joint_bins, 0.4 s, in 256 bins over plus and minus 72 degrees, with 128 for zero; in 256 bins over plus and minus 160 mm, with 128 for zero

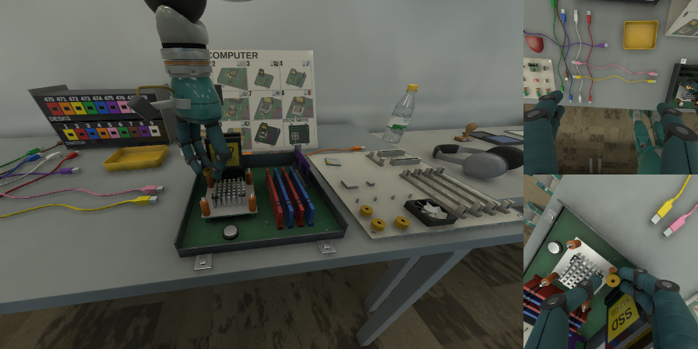R joints 101 24 -87 76 93 -76 31, 482 45 73, 1 0 -100, 74 67 1, 24, tips 0 -21 146, 12 20 146, -12 20 147. L joints 98 77 -62 80 -81 107 -62, 511 371 313, 0 1 -100, 0 -100 -1, 126, tips 0 75 145, 12 -74 147, -12 -74 147. Torso joints 467. Base. Head -8 33. Camera 196 -13 236, 83 -12 -54, -14 -99 0

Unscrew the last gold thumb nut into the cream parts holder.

128 128 128 128 128 128 128 28 128 133 128 128 125 128 128 124 128 128 128 128 128 128 128 128 255 128 128 128 128 128 128 128 128 128 128 128 128 128 128 128
